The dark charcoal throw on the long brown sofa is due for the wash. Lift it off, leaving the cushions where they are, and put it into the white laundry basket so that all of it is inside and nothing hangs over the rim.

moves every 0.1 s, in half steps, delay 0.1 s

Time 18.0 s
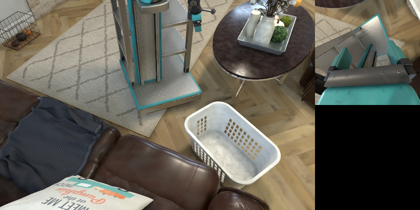C549 R557718603522596519498520402094e555593587

hold
R503496483499504498500
R509492458499510498500
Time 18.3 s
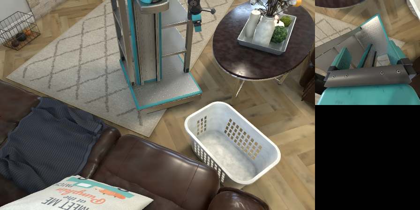C549 R557718603522596519497520402094e555593587

R513488432499516496500
R519482411498520494500
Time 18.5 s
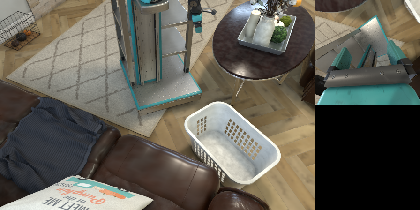C549 R559716595525595517491520402094e552592579

R518480400496522493500
R516480394496522493500
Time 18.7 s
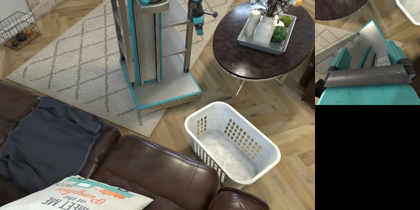C549 R561714584528595514483519403094e547589571

R513480391497522495500
R508482392495524496500
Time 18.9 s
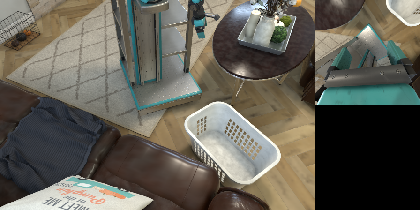C549 R562712572531594510476518405094e542587564

R505482391494524494500
R500480390494522494500
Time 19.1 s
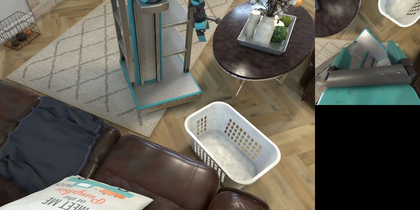C549 R562710560534594505467517407094e536586558

R494480389495522496500
R490482394495522496500
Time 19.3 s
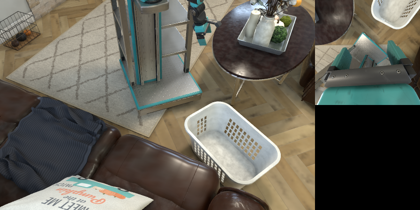C549 R562708548536593501460516410094e531585554

R484484391495522496500
R479484392493522497500
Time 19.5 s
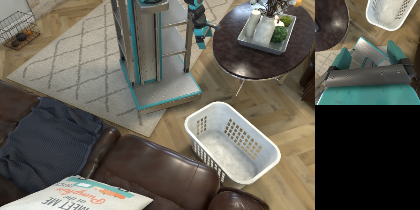C549 R560706536537593496453515413094e525585549

R472484394493522497500
R465486399493522497500
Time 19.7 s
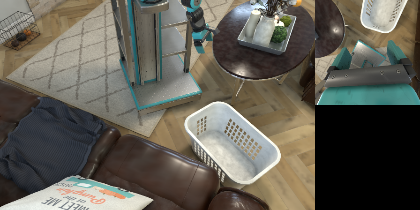C549 R557704524538592491446514417094e521584546

R456488400493522497500
R450488401493522497500
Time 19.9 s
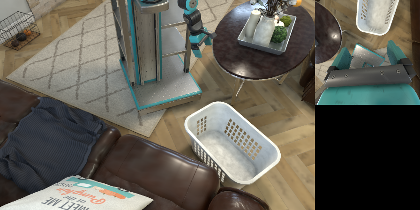C549 R552703513538592486439513421094e516585543

R442488404494522499500
R438490409493522500500
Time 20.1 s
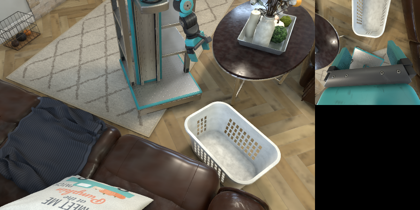C549 R546702502537591481433512427094e510585539

R431492413493522500500
R427492418494522499500
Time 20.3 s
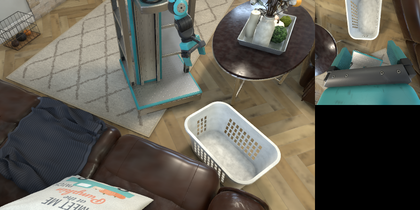C549 R540701495535591477429510431094e508586538

R420494421494522499500
R417496428493522500500
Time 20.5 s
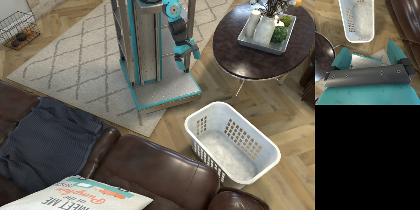C549 R529700484533590471422509438094e500587534

R413496433493522500500
R410496439493520500500
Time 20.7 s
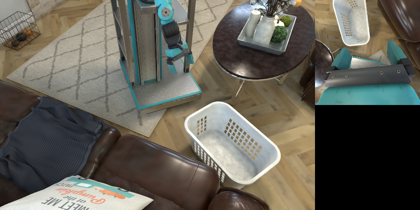C549 R520700477531589466417508445094e494588532

R404498441494520502500
R405500445494522502500
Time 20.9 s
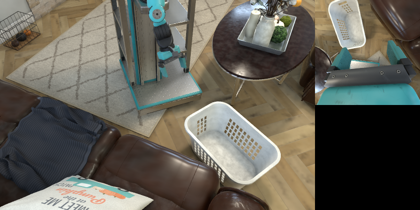C549 R509699470528588462413506451094e489590531

R402500449494522502500
R401498455494520502500
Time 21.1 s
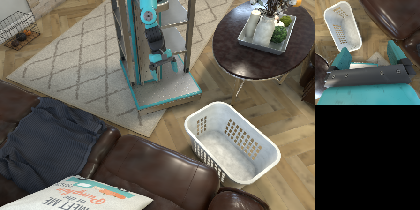C549 R498699465524587458409505458094e483591529

R398500457494520502500
R397500460494520502500
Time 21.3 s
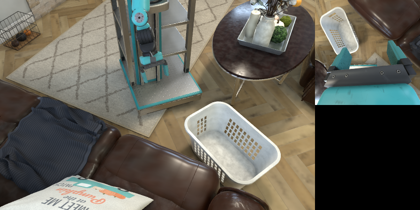C549 R487699460520587454406504465094e477593529

R395500464494522502500
R393498465495522503500
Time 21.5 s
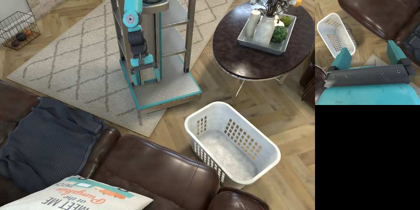C549 R475699456516586451404503473094e472595528

R397498470495520503500
R390500471493520504500
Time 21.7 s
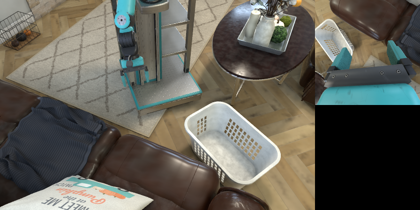C549 R464699453511585448402501481094e466597528

R393498475493520504500
R393500479495520503500
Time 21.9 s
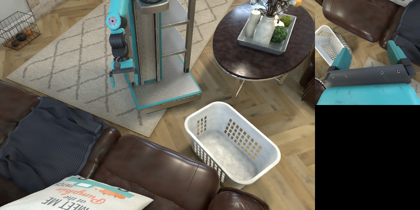C549 R455699450507584446401500486094e464598528

R388498482495520503500
R388500485495520503500
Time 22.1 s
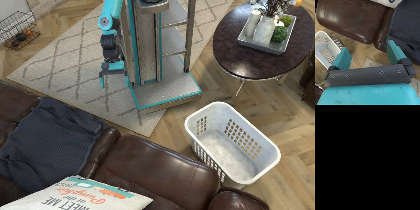C549 R442699448502583445400498494094e459601528

R391498487495522503500
R389500491495522503500
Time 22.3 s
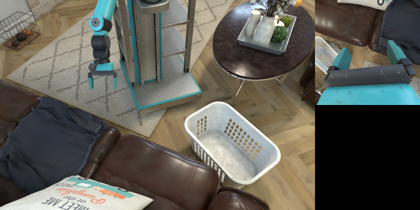C549 R430699447497582443400497501094e453604528

R390500496496520505500
R389500498496520505500
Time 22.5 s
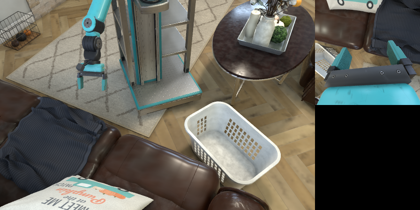C549 R415699446490581442401496512094e446609529

R391498502495520503500
R388498504495522503500
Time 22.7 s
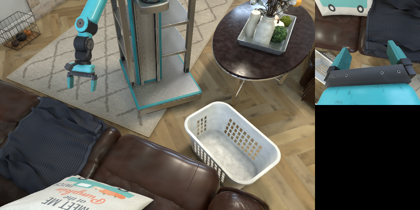C549 R402699446484580442402495519094e441613530

R393498508496520505500
R394500510496520505500
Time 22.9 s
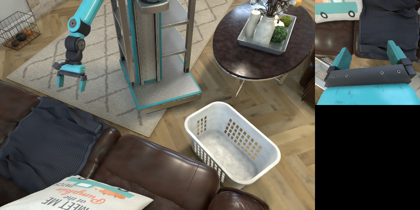C549 R391699447479579442404494527094e437617531

R404500510498518504500
R418500510498516504500
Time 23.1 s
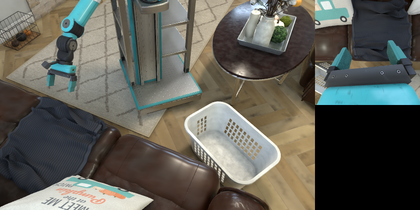C549 R380699448474578443406493534094e433622532

R434498512498514504500
R449498510498510504500
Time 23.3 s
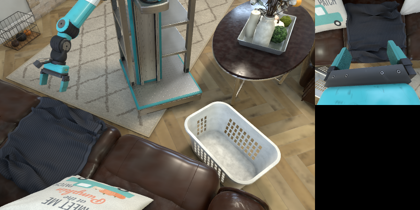C549 R372699450470577444408492539094e430626533

R467500505499506503500
R487500502
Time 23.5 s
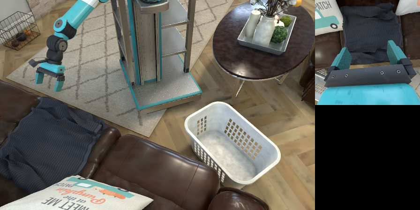C549 R368699450468577445409491541094e429629533

hold
hold
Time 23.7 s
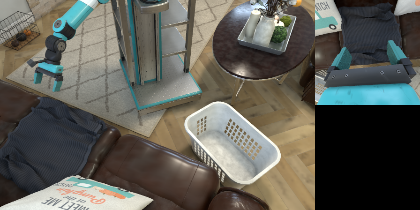C549 R368699450467577445409491541094e429629533

hold
R500502500
R500508500e500508500
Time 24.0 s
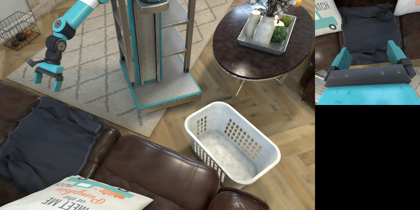C549 R368699450467577445409491541094e429629533

R500518500e500518500
R500526500e500526500
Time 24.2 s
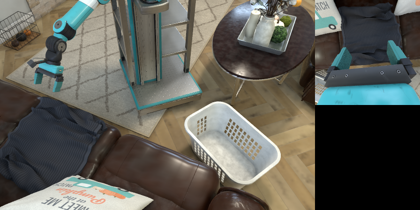C549 R368701450467577445409491541094e429631533

R500534500e500532500
R500540500e500538500
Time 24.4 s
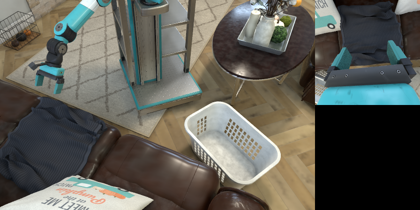C549 R368705450467577445409491541094e429634533

R500542500e500540500
R500538500e499538503
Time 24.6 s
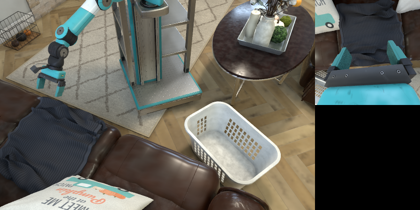C549 R368710450467577445409491541094e429639533

R500536500e500538500
R503540501e500538500
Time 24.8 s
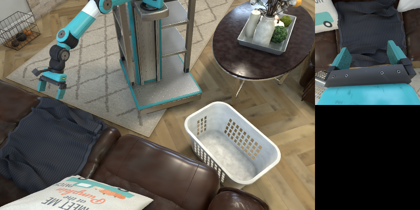C549 R368714450467577445409491541094e429643533

R502538499e500538500
R500536500e500538500
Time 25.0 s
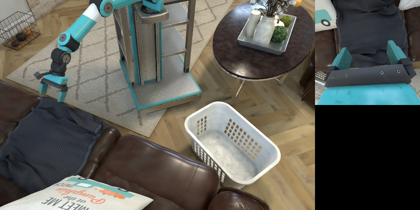C549 R368717450467577445409491541094e429645533

R500536500e498538501
R500538500e500538500
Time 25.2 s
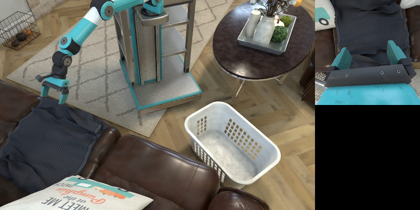C549 R368722450467577445409491541094e429652533

R500534500e500534500
R500534500e500534500
